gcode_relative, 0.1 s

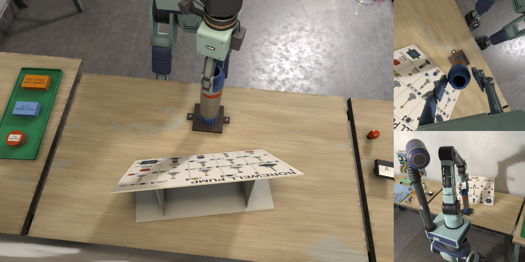R 408 102 245, -1 0 -100, -96 27 1, 72. Base. Camera 799 93 784, -40 -3 -92, -10 99 1

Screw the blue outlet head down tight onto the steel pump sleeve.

G91 G1 X0.0 Y0.0 Z0.0 A0.0 B0.0 C0.0 S55.4
